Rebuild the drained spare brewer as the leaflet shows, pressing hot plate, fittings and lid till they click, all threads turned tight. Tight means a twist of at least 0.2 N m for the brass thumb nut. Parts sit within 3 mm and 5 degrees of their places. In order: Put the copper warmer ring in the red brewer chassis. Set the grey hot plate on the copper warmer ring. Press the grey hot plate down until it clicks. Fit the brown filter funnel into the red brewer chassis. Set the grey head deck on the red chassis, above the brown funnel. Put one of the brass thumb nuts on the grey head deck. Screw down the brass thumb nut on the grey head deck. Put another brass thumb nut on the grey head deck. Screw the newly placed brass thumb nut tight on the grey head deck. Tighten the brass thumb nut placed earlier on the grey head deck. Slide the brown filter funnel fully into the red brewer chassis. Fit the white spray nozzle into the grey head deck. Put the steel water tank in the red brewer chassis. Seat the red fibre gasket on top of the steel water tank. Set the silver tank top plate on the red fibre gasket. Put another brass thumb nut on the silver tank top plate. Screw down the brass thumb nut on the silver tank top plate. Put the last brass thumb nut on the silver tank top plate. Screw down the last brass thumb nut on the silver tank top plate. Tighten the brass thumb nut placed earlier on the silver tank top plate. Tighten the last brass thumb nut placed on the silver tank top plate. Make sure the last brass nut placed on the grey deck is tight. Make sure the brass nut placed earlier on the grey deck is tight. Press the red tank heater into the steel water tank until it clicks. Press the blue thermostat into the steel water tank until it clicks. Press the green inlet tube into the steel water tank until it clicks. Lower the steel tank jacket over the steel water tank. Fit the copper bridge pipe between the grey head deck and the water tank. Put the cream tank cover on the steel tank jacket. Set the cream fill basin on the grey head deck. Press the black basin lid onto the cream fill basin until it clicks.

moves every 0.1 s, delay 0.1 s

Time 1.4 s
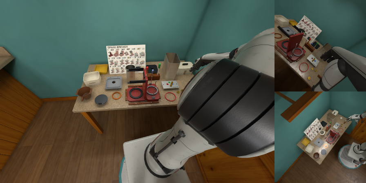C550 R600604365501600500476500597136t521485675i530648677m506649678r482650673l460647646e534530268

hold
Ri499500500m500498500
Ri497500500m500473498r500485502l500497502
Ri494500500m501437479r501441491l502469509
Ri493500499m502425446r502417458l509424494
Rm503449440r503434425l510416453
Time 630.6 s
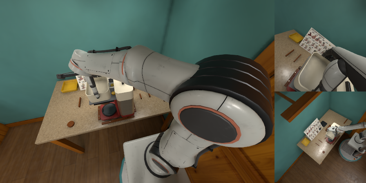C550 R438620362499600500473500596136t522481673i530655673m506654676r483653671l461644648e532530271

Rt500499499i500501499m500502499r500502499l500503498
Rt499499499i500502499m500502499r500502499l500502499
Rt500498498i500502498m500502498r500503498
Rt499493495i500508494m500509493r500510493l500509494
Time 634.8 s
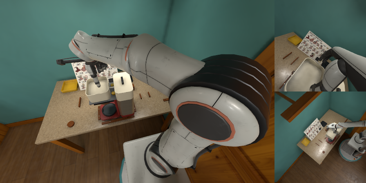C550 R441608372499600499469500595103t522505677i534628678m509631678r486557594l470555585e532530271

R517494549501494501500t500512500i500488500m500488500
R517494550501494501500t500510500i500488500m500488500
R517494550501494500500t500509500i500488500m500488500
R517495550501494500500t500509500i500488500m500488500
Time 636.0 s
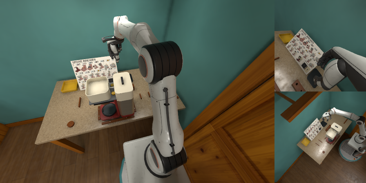C550 R460615431500600499444501583045t522534676i533600678m509599677r486557593l470555584e519542309

R509545524502497500500t500499500i501501500m500501500r500500501l501500500
R508546524502497500500r500500502
R508545524501497501500i500504501
R508545524501497501500l500500501
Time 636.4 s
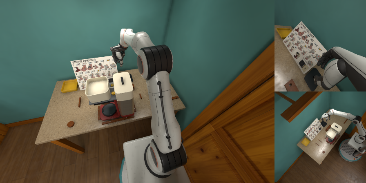C550 R463634443500600499440501580044t522534676i534599678m509600677r486557594l470555584e518550321

R508546524501497501500
R508546524501497501500
R508545524501497500500
R508545525501497500500
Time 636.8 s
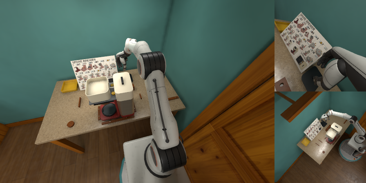C550 R467654454499600499436500577046t521533676i533600678m509600677r486557594l470555585e518562334

R507545524501497501500
R507546522501497501500
R506543518501498500500
R503538513501498500500
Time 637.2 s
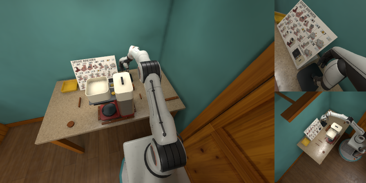C550 R470673465500600499432501573046t521533676i533600678m509600677r486557594l470555585e518580346

R501528508
R501519504
R500509501
hold
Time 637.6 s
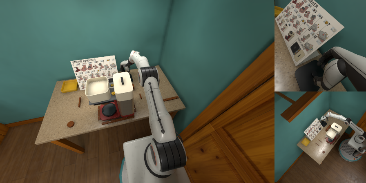C550 R471685468500600499431500572046t521533676i533600678m509600677r486557594l470555585e518592351

hold
hold
hold
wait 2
R500499498
